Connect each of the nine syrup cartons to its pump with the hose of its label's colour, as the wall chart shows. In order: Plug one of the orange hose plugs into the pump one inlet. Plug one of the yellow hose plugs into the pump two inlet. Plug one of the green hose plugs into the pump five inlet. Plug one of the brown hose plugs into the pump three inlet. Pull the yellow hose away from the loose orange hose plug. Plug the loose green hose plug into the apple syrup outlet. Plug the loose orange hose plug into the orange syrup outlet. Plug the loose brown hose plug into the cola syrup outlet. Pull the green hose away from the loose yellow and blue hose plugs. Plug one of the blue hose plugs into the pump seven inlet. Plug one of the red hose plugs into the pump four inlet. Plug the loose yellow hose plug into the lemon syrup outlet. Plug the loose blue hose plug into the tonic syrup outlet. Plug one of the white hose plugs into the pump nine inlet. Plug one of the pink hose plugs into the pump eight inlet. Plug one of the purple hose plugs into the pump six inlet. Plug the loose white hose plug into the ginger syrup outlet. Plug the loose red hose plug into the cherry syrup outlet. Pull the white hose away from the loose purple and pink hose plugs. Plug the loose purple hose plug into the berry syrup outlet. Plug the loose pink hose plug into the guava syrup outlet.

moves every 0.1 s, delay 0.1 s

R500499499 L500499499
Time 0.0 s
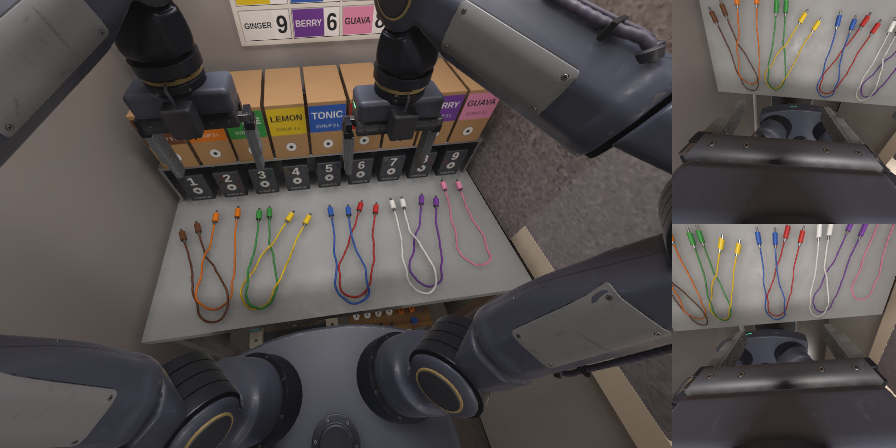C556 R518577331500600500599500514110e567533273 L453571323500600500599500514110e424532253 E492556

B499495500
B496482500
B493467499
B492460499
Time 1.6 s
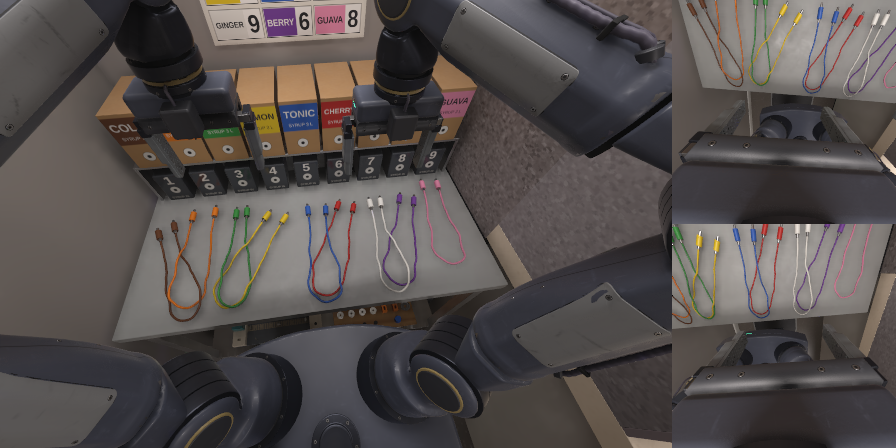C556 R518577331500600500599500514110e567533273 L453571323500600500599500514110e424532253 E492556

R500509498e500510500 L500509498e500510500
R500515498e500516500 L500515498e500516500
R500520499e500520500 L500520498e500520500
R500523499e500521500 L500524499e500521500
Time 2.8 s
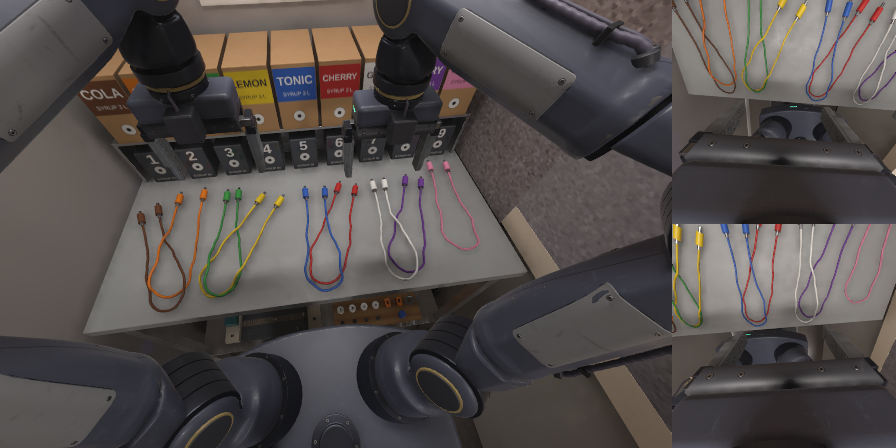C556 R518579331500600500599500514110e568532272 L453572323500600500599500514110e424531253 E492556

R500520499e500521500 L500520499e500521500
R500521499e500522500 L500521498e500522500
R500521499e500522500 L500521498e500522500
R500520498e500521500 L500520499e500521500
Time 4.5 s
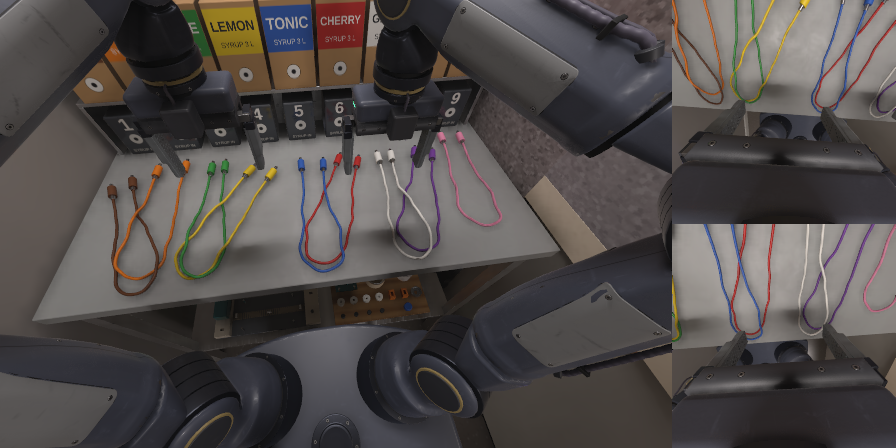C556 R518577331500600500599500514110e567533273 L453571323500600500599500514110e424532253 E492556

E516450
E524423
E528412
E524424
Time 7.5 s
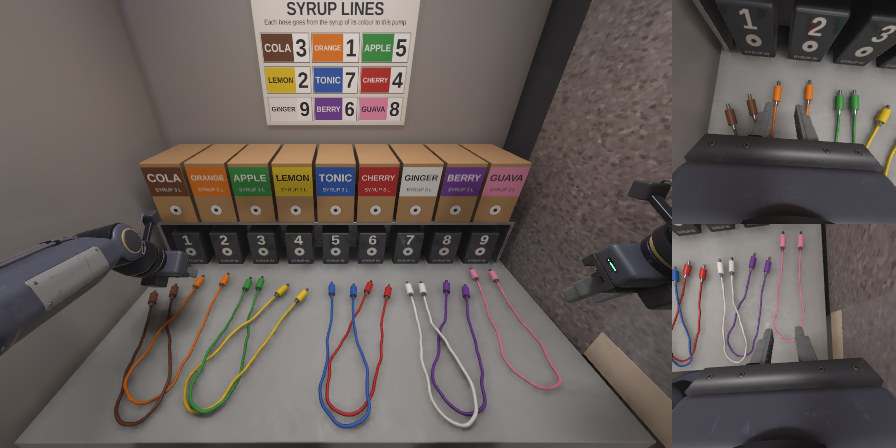C531 R595577321500591542600500499030e586551224 L406609371500579562600500500030e421543260 E500531

hold
hold
hold
hold
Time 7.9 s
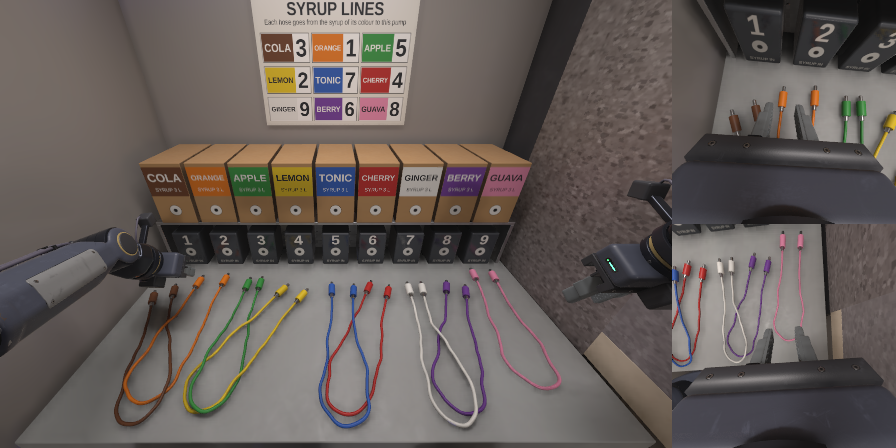C531 R595577321501591542600500499030e585551224 L404610372500576564600500500030e421543262 E500531

hold
R500499499 L500499499
hold
R500499498 L501499499
hold
L500499499
L499500500
L499507504
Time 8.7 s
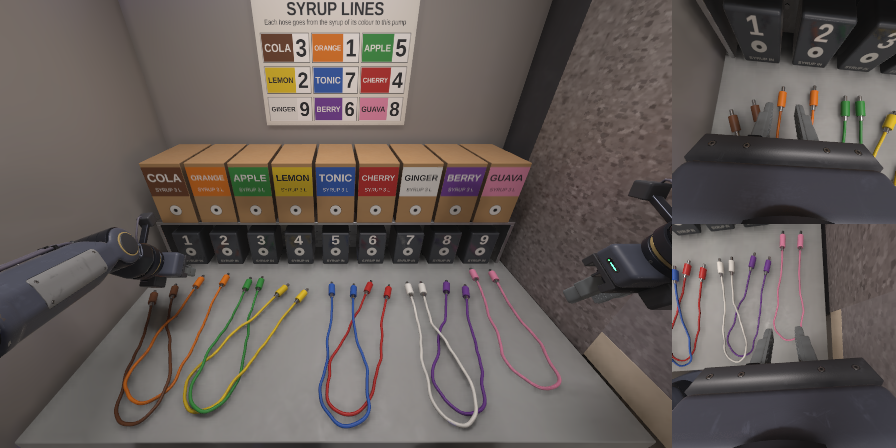C531 R595577321501591542600500499030e585551224 L404610372500576564600500500030e421543261 E500531

L499515509500501500500
L499524515500502500500
L498530519500502500500
L499529516
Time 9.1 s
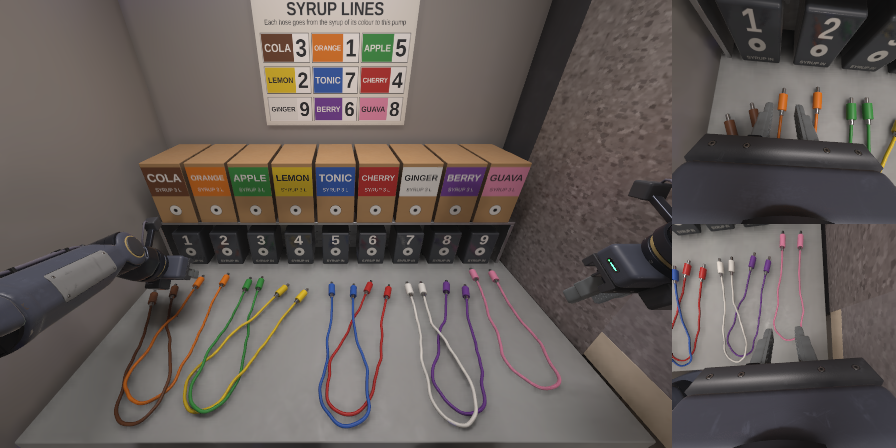C531 R595577321500591542600500499030e586551224 L403615376501577564600500498030e422544267 E500531

L499522510
L500515505
L500510503
L500505501
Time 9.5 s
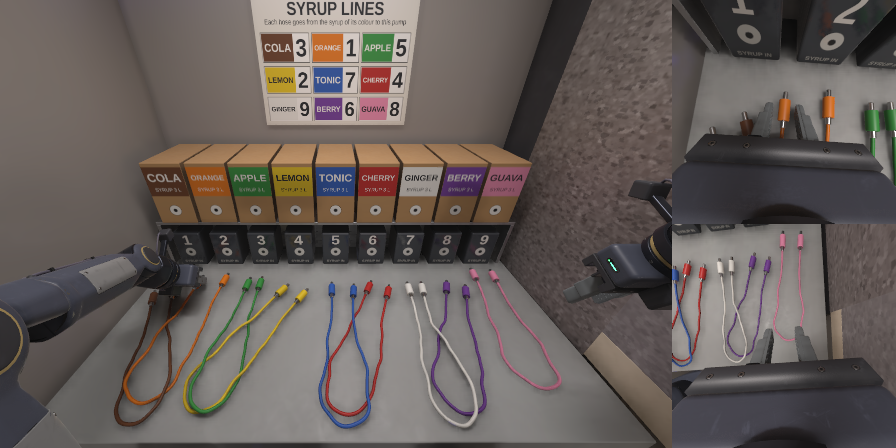C531 R595577321500591542600500499030e586551223 L403626382502577564600500497030e421546276 E500531

L500501499
hold
L500498499500500500470
hold
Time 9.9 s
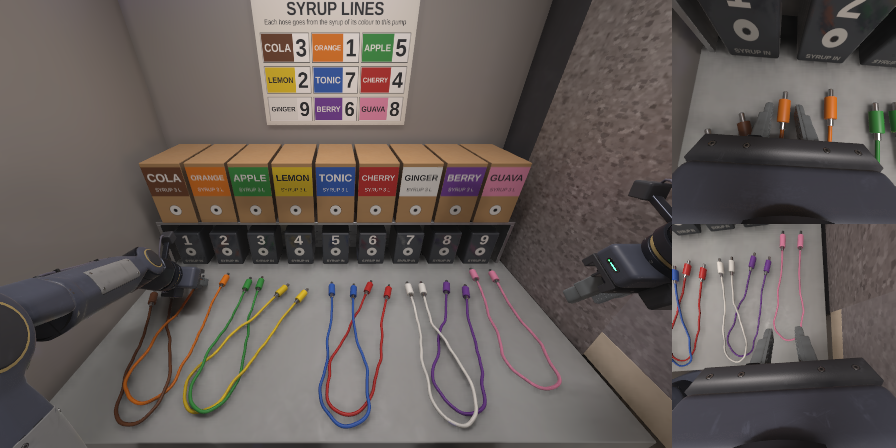C531 R595577321500591542600500499030e586551223 L403627382502577564600500497030e421547277 E500531

hold
hold
hold
hold
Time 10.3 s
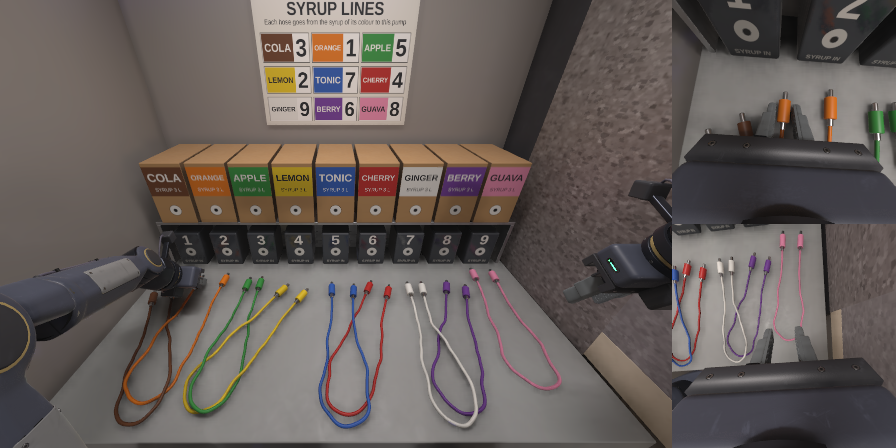C531 R595577321501591542600500499030e585551223 L403627382502577564600500497018e421547277 E500531

hold
hold
L500494499
L499488499
L495481502
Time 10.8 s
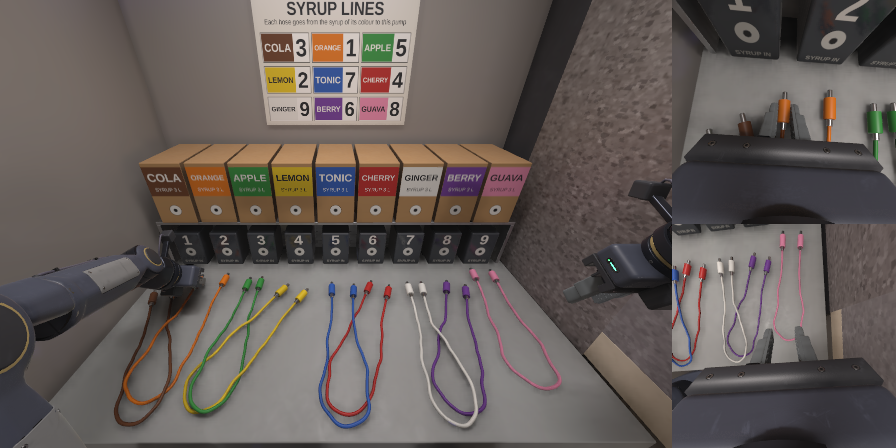C531 R595577321501591542600500499030e586551223 L403626382502577564600500497017e421546277 E500531

L490477506
L482480512
L475486518500499500500
L475492522
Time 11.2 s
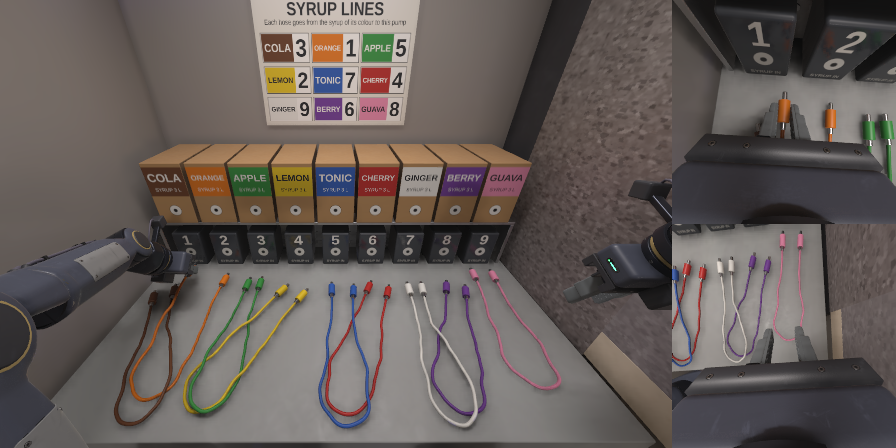C531 R595577321500591542600500499030e585551224 L398618386502577564600500498017e421547277 E500531

L481497521500499500500
L489500515
L496500509
L499499504
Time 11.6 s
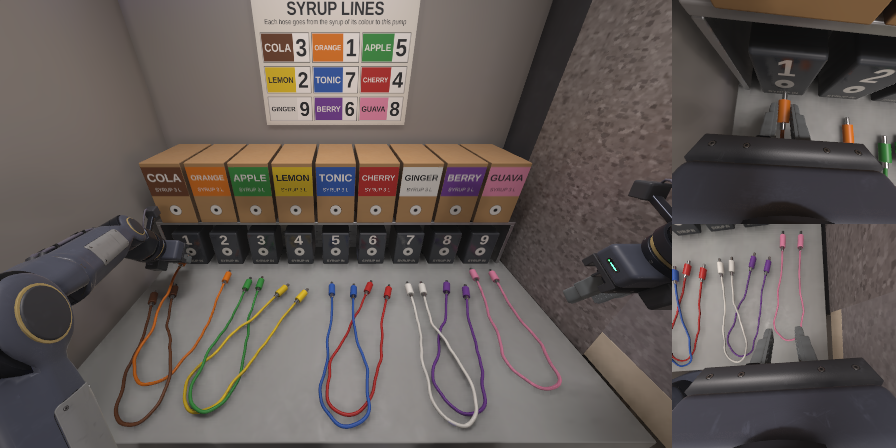C531 R595577321501591542600500499030e586551223 L391617394501577564600500499017e420551286 E500531

hold
hold
hold
L500500500
L500500502500499500500
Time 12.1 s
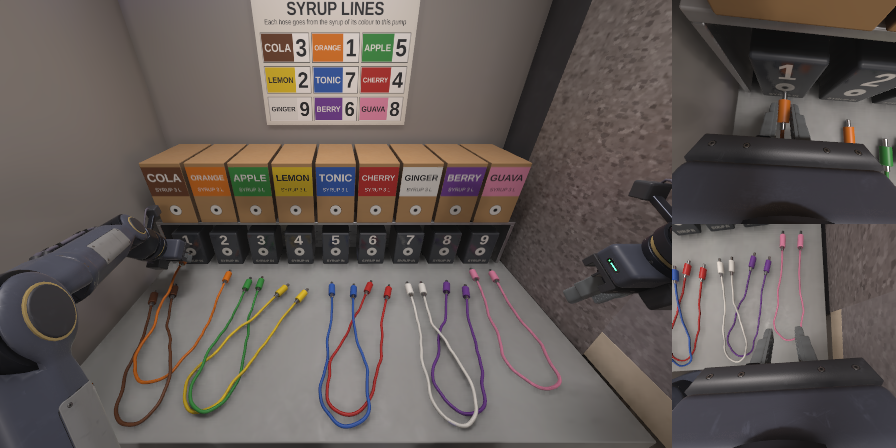C531 R595577321501591542600500499030e586551223 L391617395501577564600500499017e420552287 E500531

L500500504
L500499505
L500499505
L500499505
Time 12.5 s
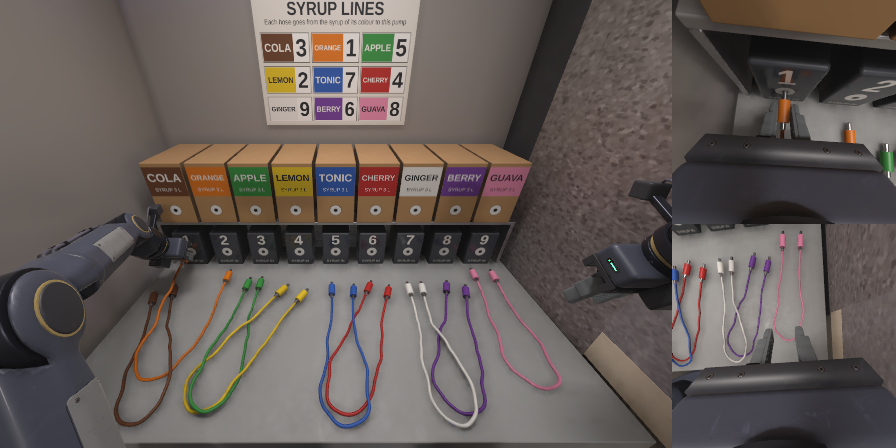C531 R595577321501591542600500499030e586551223 L391617397500577564600500500017e420552289 E500531

L500499505
L500499507
L500499508
L500499507
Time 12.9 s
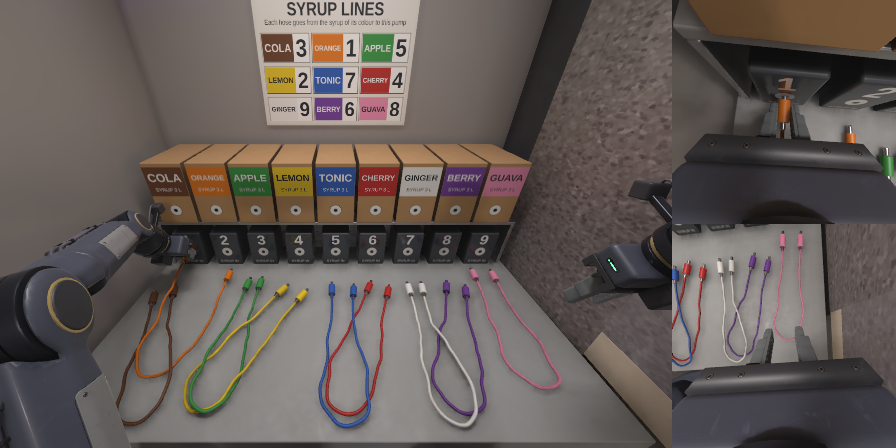C531 R595577321501591542600500499030e585551224 L391617399501577563600500500017e420554292 E500531

L500499509
L500499511
L500499512
L500499511
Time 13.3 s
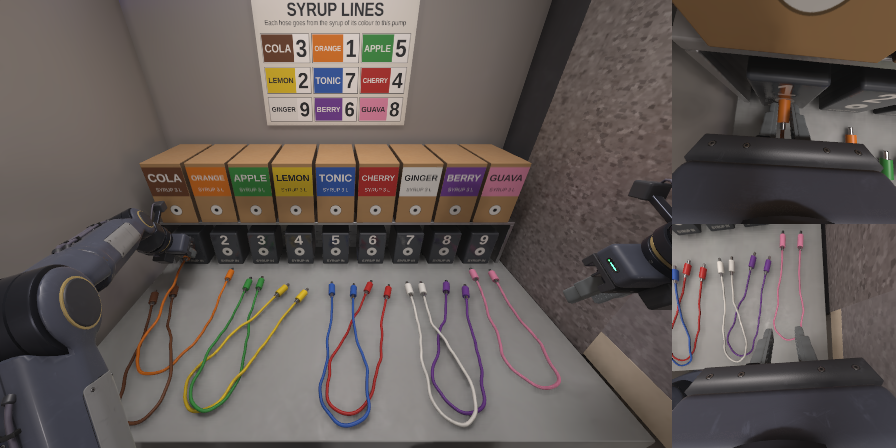C531 R595577321500591542600500499030e585551224 L391617401501578562600500499017e420555294 E500531

L500500513503499501500
L500501501500500500500
hold
L500501501
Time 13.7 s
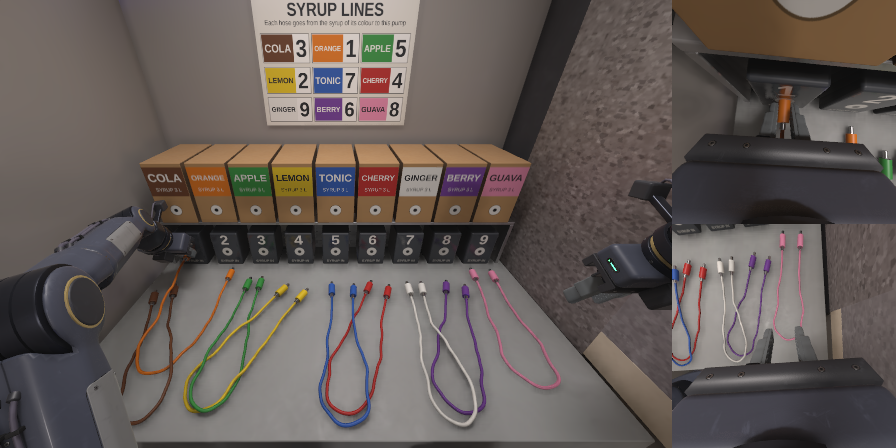C531 R595577321501591542600500499030e586551224 L390617400501579561600500499017e420555294 E500531

hold
hold
hold
L500500500500500500500
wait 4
L500499499
hold
hold
hold
L500499499500500500513
hold
hold
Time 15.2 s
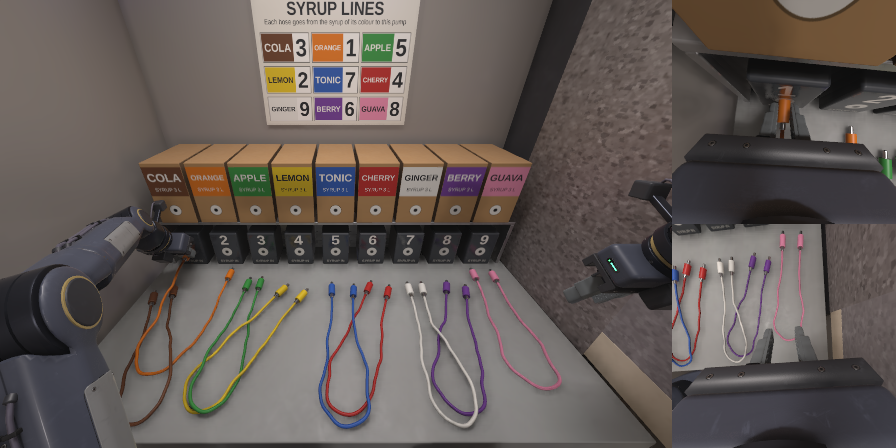C531 R595577321501591542600500499030e586551223 L391617400501579561600500499017e420555293 E500531

hold
hold
hold
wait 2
L500496496
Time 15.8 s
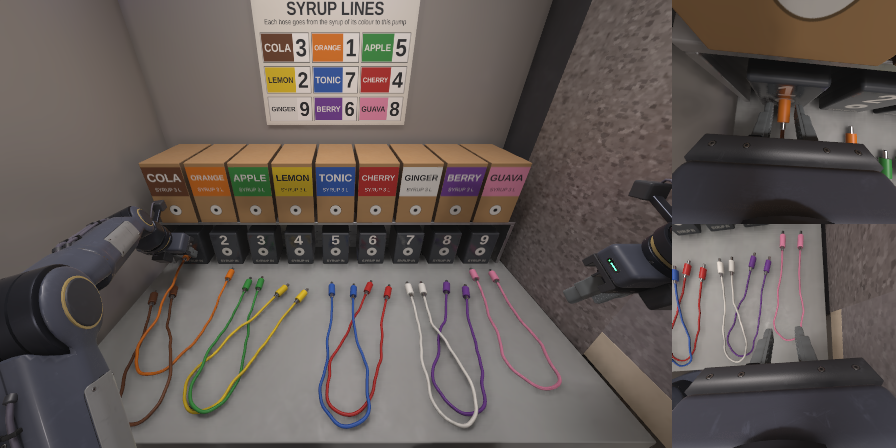C531 R595577321501591542600500499030e586551223 L390617400501579561600500499030e420555293 E500531

L501492493
L506486487501501500500
L514484481501503500500
L527486478501506500500
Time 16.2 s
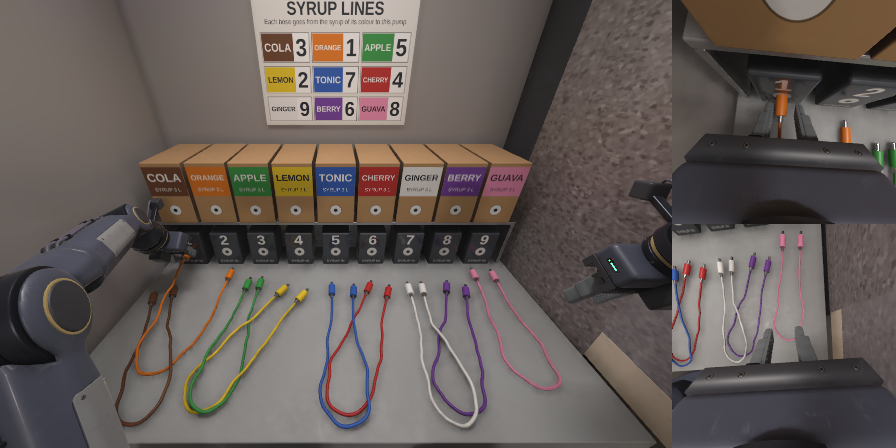C531 R595577321501591542600500499030e586551223 L392614397501579561600499499030e421553290 E500531

L538492478500508500500
L547496478500510500500
L549498479501510500500
L550500478501511500500
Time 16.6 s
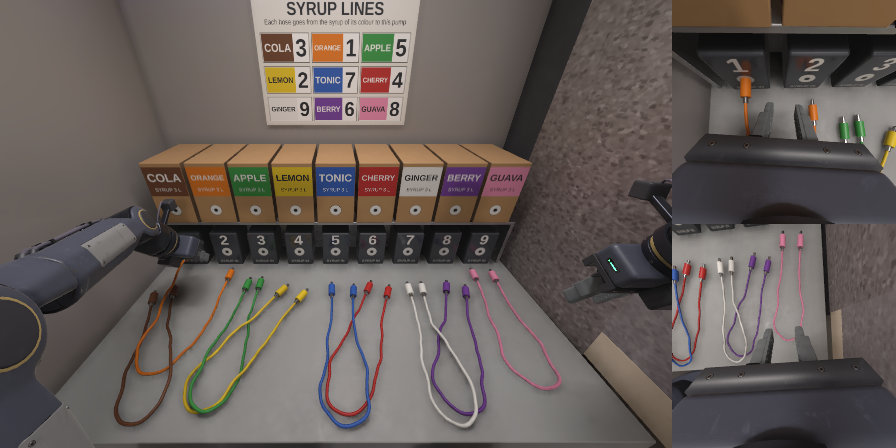C531 R595577321501591542600500499030e586551223 L409610387509578562599500486030e422547278 E500531

L550500478501511500500
L550499478500510500500
L551499478500510499500
L550499478501511499500
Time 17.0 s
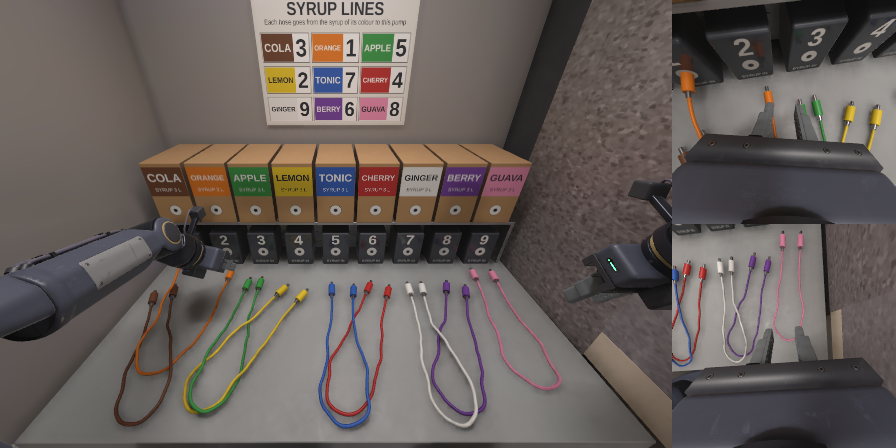C531 R595577321501591542600500499030e585551224 L430610378518577561596500471030e423543268 E500531

L549499478501511500500
L546499479500510500500
L542499481500509499500
L532500486500507499500
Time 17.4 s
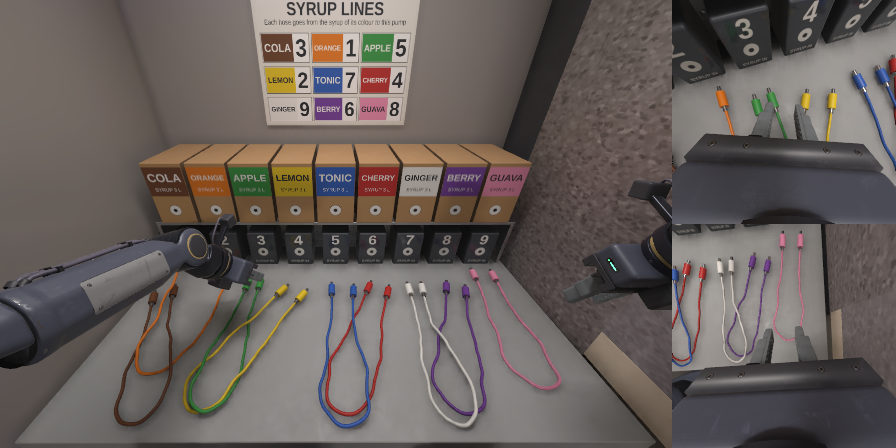C531 R595577321500591542600500499030e585551224 L450610369527577558590500457030e423542262 E500531

L520499491501504500500
L510499495500502500500
hold
hold
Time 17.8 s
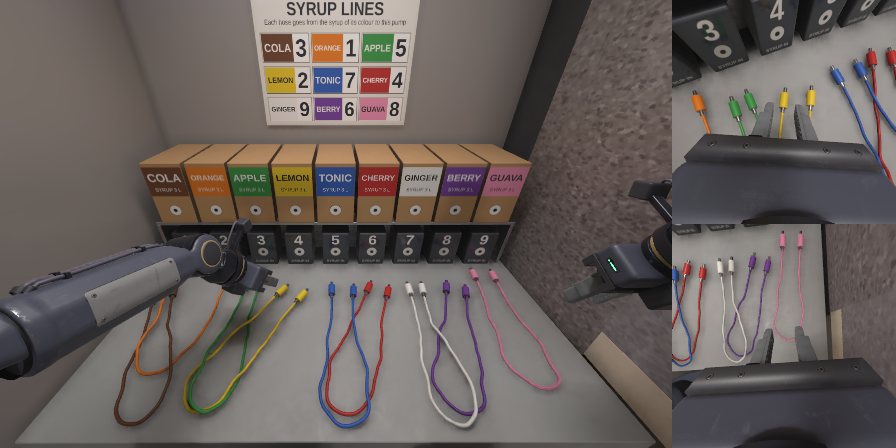C531 R595577321500591542600500499030e585551224 L458610366530576557588500453030e422542260 E500531

hold
hold
hold
L498500499
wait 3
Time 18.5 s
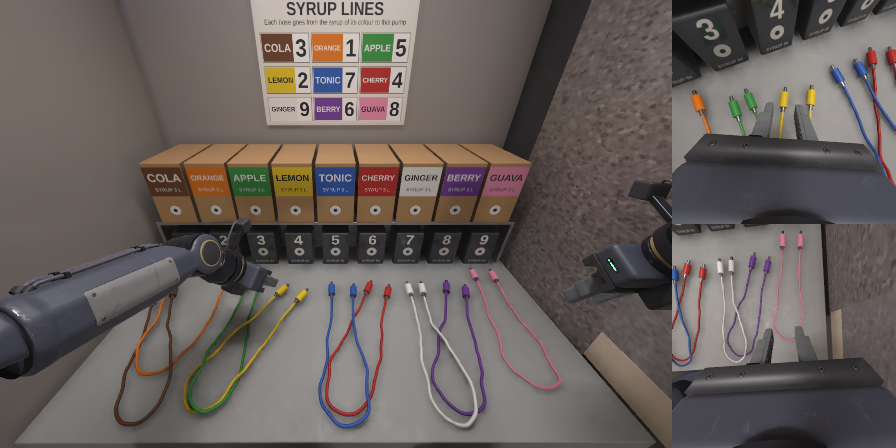C531 R595577321500591542600500499030e585551224 L458610366531577557588500452030e422542260 E500531

L502506504
L505514508500501500500
L508524513
L509529515500502500500
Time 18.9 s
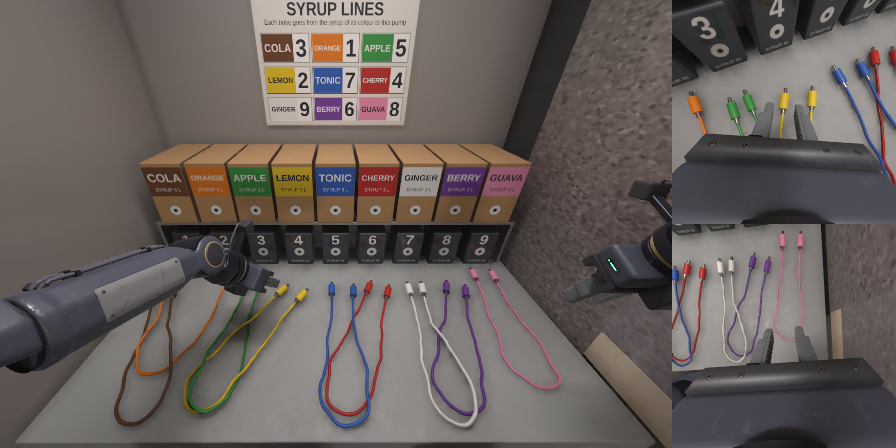C531 R595577321500591542600500499030e585551224 L459613368531577556588500452030e423542263 E500531

L507528513
L504522508
L503515504
L502509502
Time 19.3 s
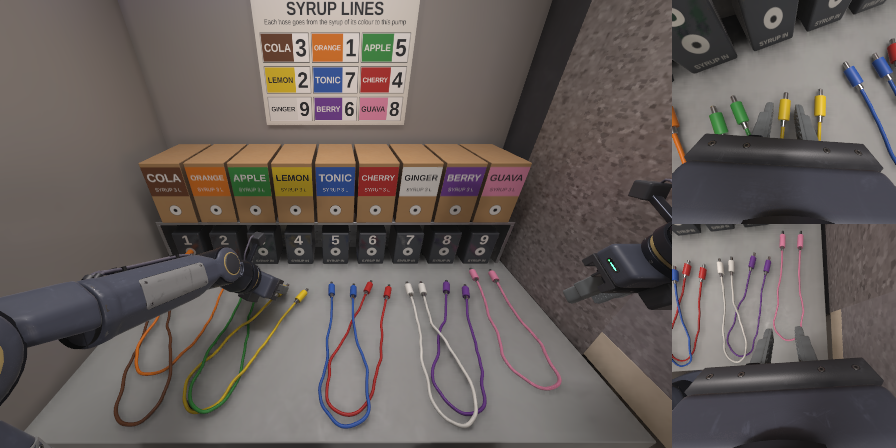C531 R595577321500591542600500499030e585551223 L462625373532577556587500451030e426544273 E500531

hold
hold
hold
L500500499500500500470
hold
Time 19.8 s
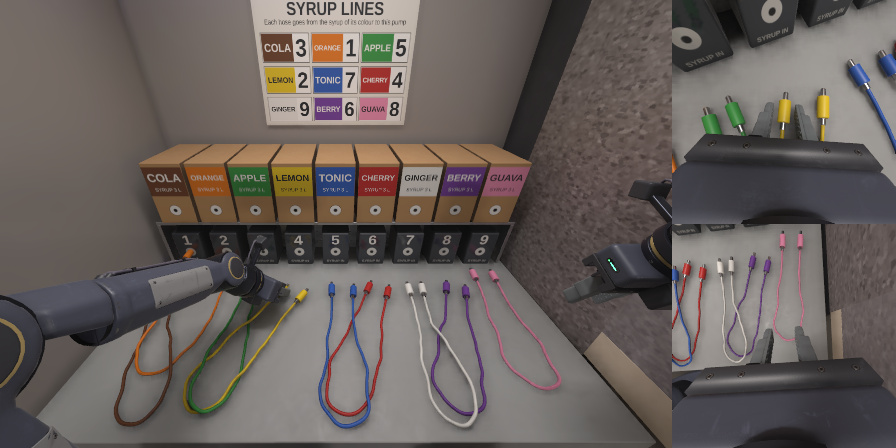C531 R595577321500591542600500499030e585551223 L462627374532577556587500451030e427544275 E500531

hold
L499499499
hold
hold
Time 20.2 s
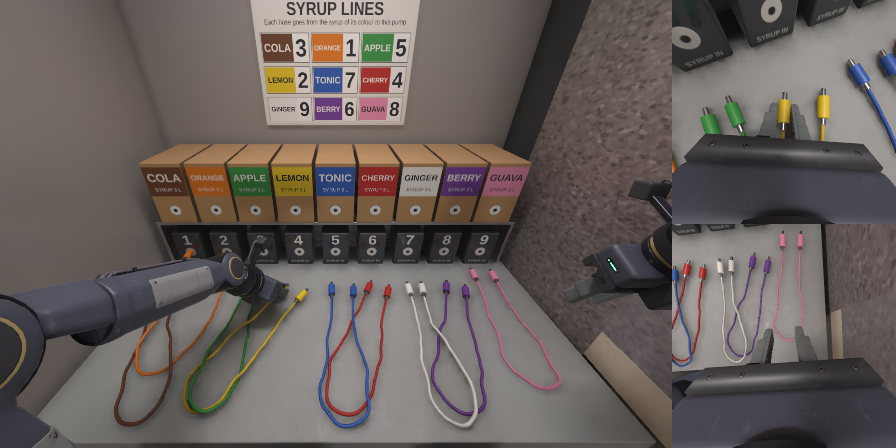C531 R595577321500591542600500499030e585551223 L462627374532577556587500450017e427544275 E500531

hold
hold
L500493499
L499486499
L492479502501498500500
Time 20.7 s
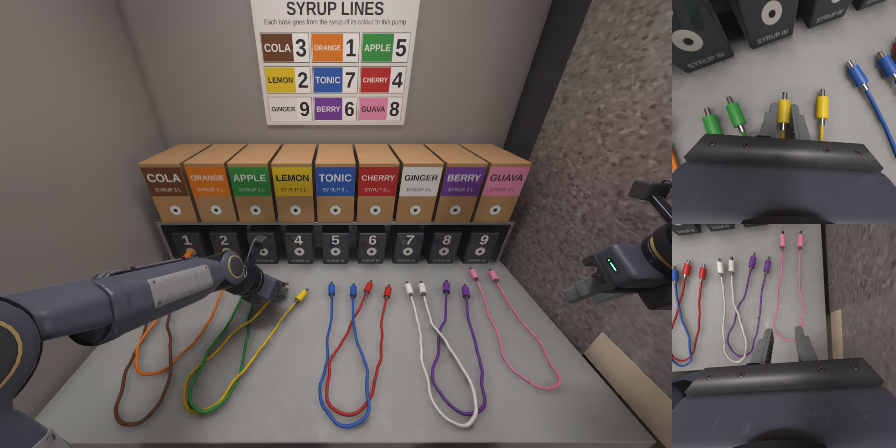C531 R595577321500591542600500499030e585551223 L463626374532577556587500451017e427544275 E500531

L482476506501494500500
L468482510500489500500
L454489515500485500500
L447495518500483499500
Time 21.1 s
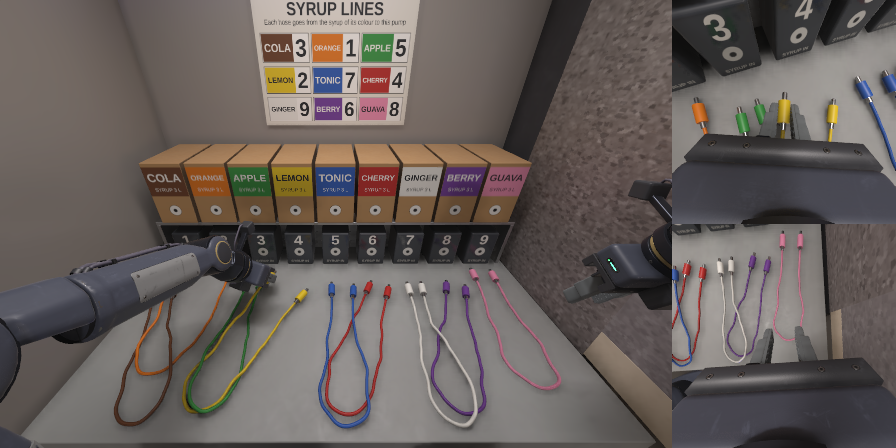C531 R595577321500591542600500499030e585551224 L453618377525577559592500460017e426543271 E500531

L442497519500482500500
L444498519501482500500e505502512
L446498519501482500500
L456498519501485500500
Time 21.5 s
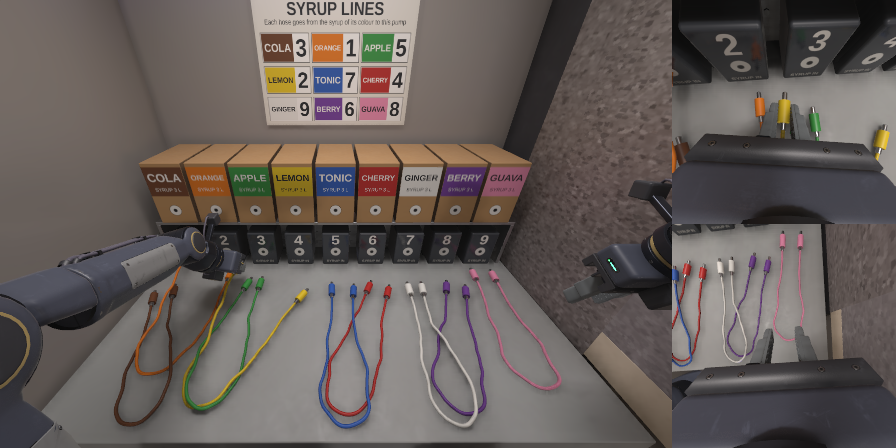C531 R595577321500591542600500499030e586551223 L432617385512576564598499482017e427544274 E500531

L468500518500489501500
L482501515500494501500
L493500510
L498499505
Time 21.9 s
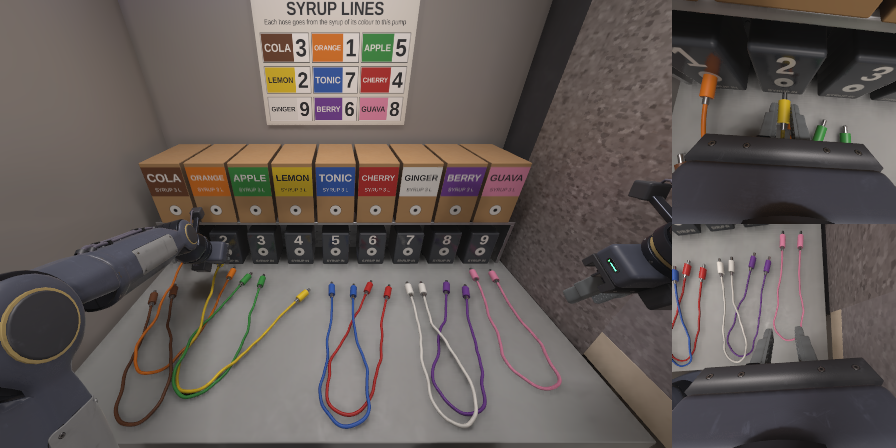C531 R595577321500591542600500499030e585551223 L418617393501576565600500499017e429546282 E500531

hold
hold
hold
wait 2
L500499501
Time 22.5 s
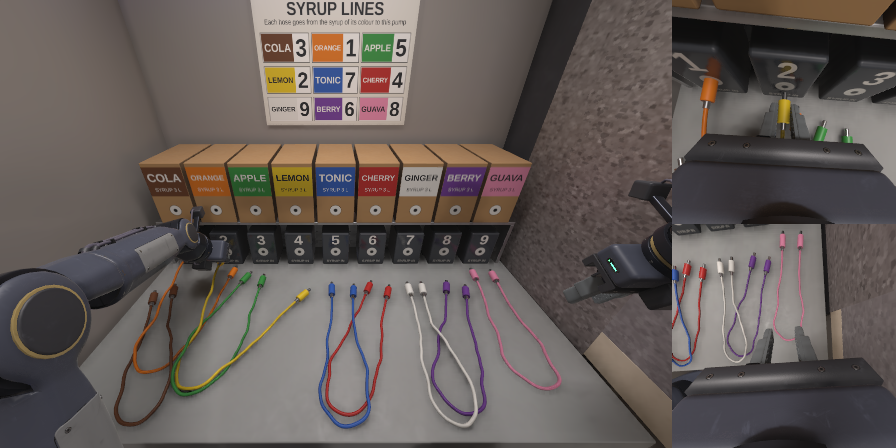C531 R595577321500591542600500499030e585551223 L418617394501576565600500499017e429547283 E500531

L500500504500499499500
L499500505
L499499505
L500499505
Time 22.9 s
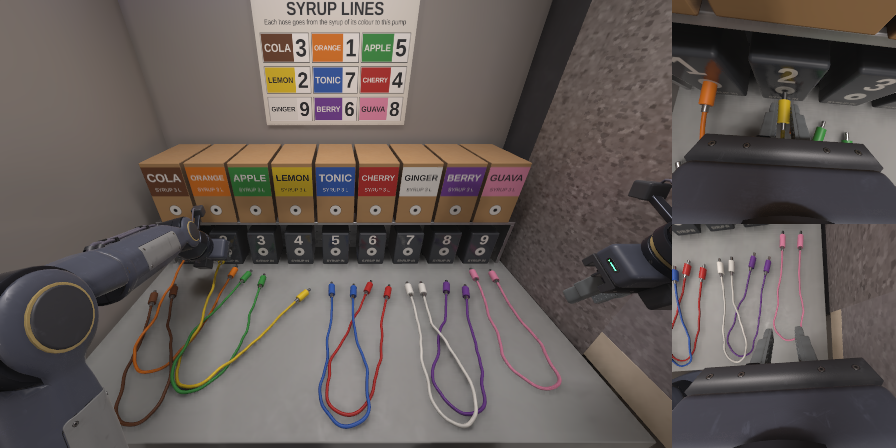C531 R595577321500591542600500499030e585551223 L417617396501576565600499500017e429547285 E500531

L500499505
L500500505
L500500506501500500500
L500500507
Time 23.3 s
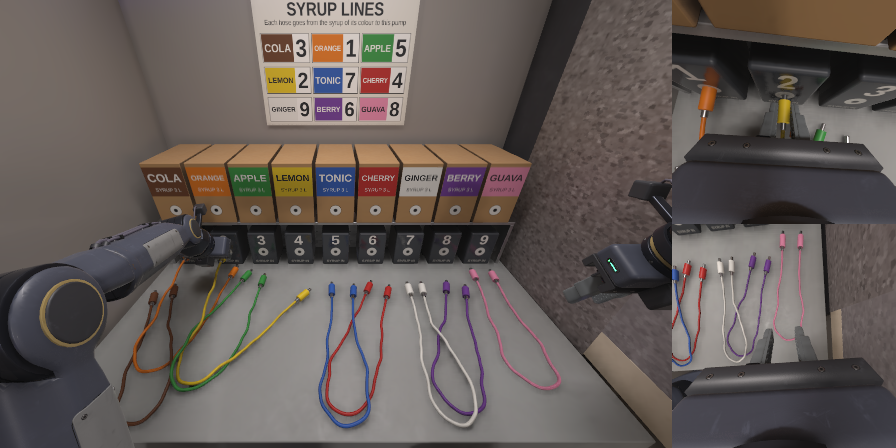C531 R595577321500591542600500499030e585551224 L418617398501576565600499500017e429548287 E500531

L500500507
L500500509
L500500510
L500500512
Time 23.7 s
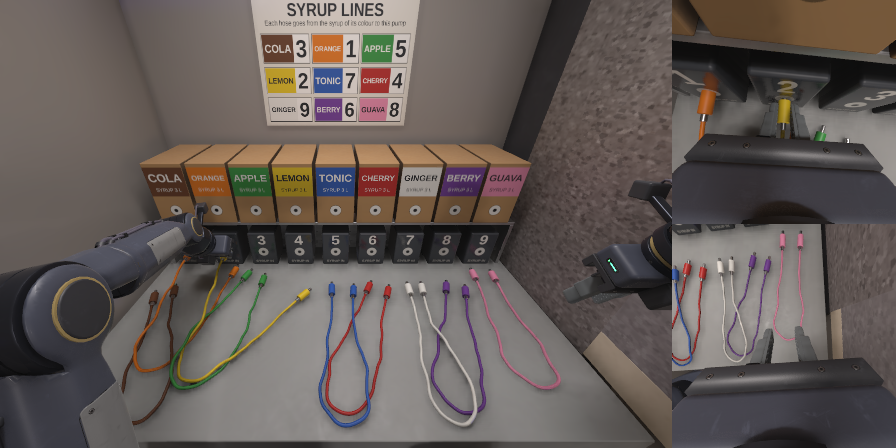C531 R595577321500591542600500499030e585551224 L418617400501577564600499500017e430549289 E500531

L500500511
L500500513
L500500515
L500500501501500500500
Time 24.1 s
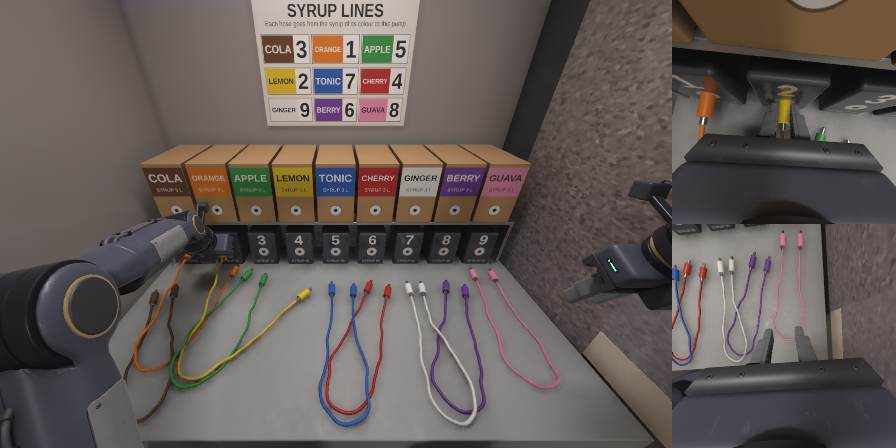C531 R595577321500591543600500499030e585551225 L418617401501577563600499500017e430550291 E500531

hold
L500500501502500500500
hold
L501499502
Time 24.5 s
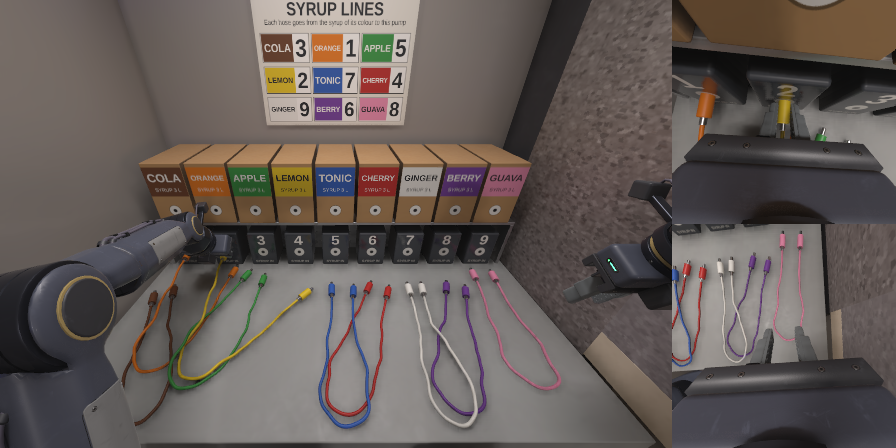C531 R595577321500591542600500499030e585551224 L417617400501577564600499500017e430549289 E500531

hold
L500500500500500500500
hold
hold
hold
L500499499
hold
hold
hold
L500499499500500500513
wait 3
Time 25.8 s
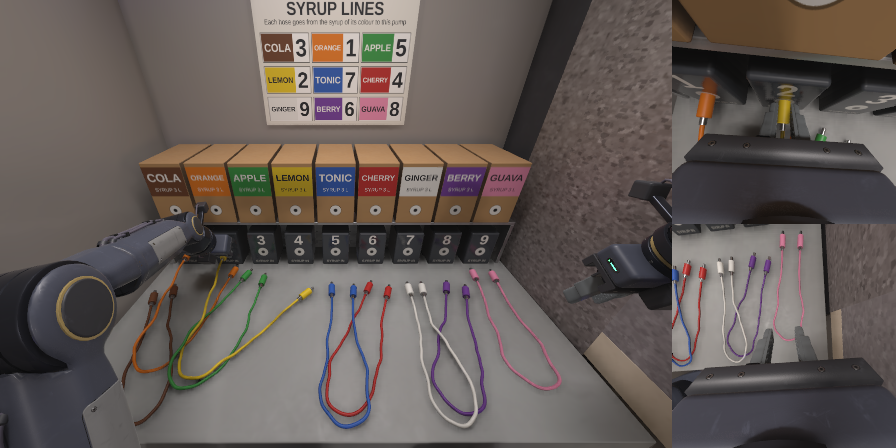C531 R595577321500591542600500499030e585551223 L417617400501577564600499500017e430549289 E500531

hold
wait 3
L500495496501500500500
L501491493
L505486486501500500500
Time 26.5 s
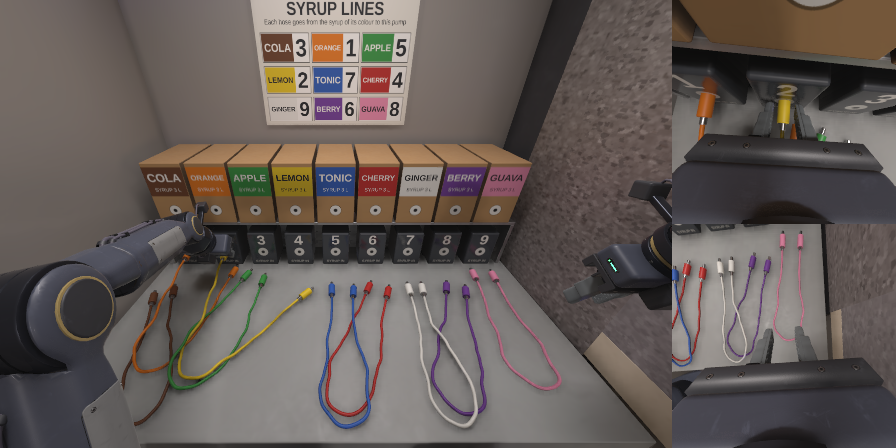C531 R595577321500591542600500499030e585551223 L418617400501577564600499500030e430549288 E500531

L511485479501501500500
L521486474501502500500
L530491472500502500500
L538496471500503501500
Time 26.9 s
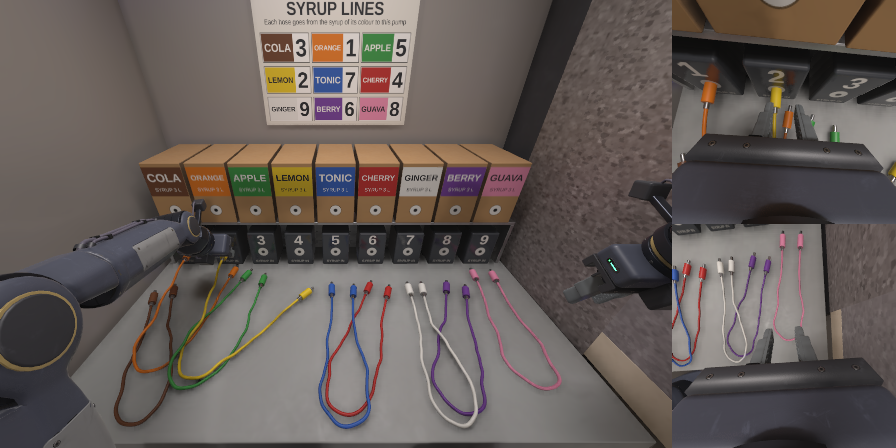C531 R595577321501591542600500499030e586551223 L422611392501576565600499498030e430545279 E500531

L540498471500503501500
L539499472500503500500
L535499475500503500500
L525499482
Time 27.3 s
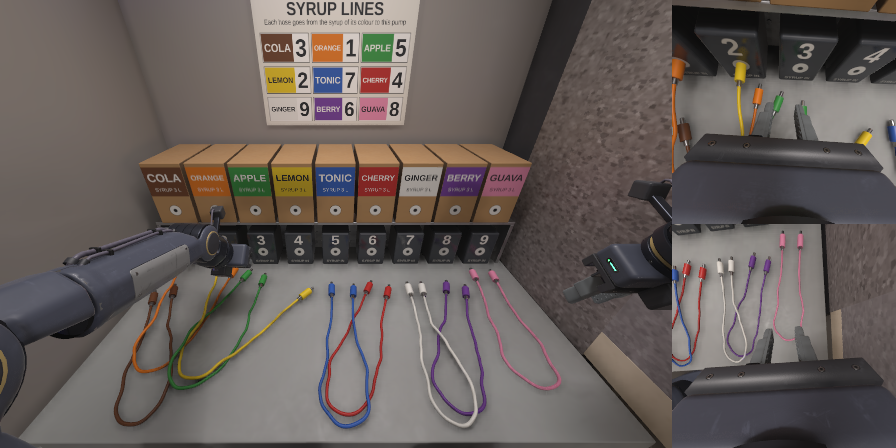C531 R595577321500591542600500499030e585551224 L439610380503575566600500494030e431541267 E500531

L517499488499502500500
L508500494
hold
hold
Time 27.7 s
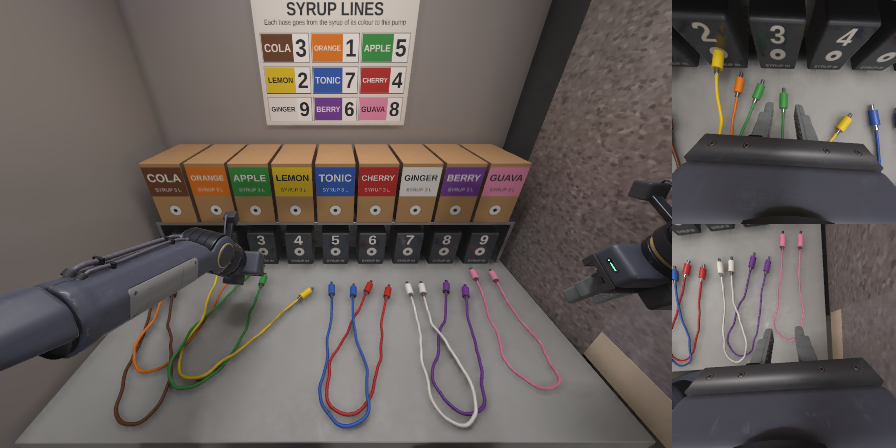C531 R595577321500591542600500499030e585551224 L446610375505576565600501492030e430541264 E500531

hold
L500506504
L500515509500499500500
L500524514
